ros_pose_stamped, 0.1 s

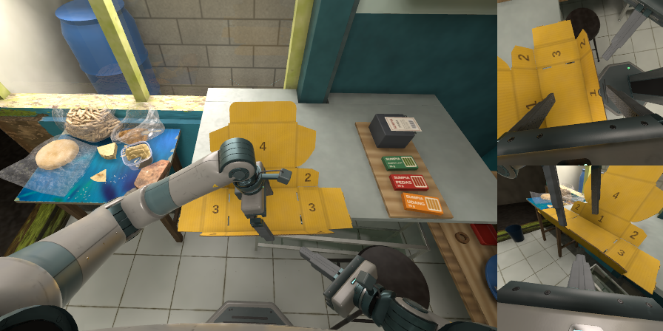R 321 -149 45, 63 56 -53, 67 -75 0, 0. L 415 -47 92, 0 -31 -95, -100 0 -1, 128. Base. Head 2 53. Camera 126 0 704, 60 2 -80, 3 -100 0
right_pose: {position: {x: 0.3214, y: -0.1487, z: 0.0452}, orientation: {x: -0.818, y: -0.311, z: -0.452, w: 0.172}}
right_gripper: {position: 0.0000}
left_pose: {position: {x: 0.4152, y: -0.0472, z: 0.0916}, orientation: {x: 0.696, y: -0.700, z: 0.113, w: 0.109}}
left_gripper: {position: 0.1280}
base: {forward: 0.0000, left: 0.0000, turn_left: 0.000}
head: {pan: 0.033, tilt: 0.927}

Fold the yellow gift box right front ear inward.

right_pose: {position: {x: 0.3228, y: -0.1806, z: 0.0426}, orientation: {x: -0.798, y: -0.374, z: -0.429, w: 0.201}}
left_pose: {position: {x: 0.4250, y: -0.0464, z: 0.0315}, orientation: {x: 0.695, y: -0.702, z: 0.110, w: 0.110}}
base: {forward: 0.0001, left: 0.0001, turn_left: 0.000}
head: {pan: 0.035, tilt: 0.924}
